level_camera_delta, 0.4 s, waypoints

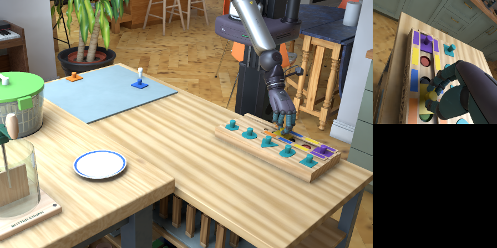R 357 691 1332, 0 100 0, 33 0 -94, 12, tips 15 31 125, 24 58 125, 6 58 125, -10 43 56, -22 42 51. Base. Camera 751, 2 46 89, 100 -4 0

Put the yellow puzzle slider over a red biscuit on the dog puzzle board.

R548500452500500500488t501512497i499496499m499493497r500500500l500500500 B500500500
